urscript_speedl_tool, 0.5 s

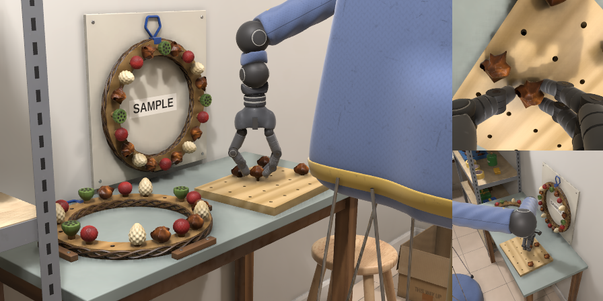R 85 490 1719, 3 100 0, 100 -3 -5, 33, tips 0 -29 176, 15 27 178, -15 27 178. Base. Camera 546, 0 25 97, 100 0 0

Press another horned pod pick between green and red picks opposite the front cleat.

speedl(in_tool([-0.009, -0.009, -0.088, 0.00, 0.00, 0.00]), a=5)
rq_move(224)
set_thumb([0.000, 0.000, 0.000])
set_index([0.000, -0.001, -0.002])
set_middle([0.000, 0.000, 0.000])
set_base([0.000, 0.000, 0.000])
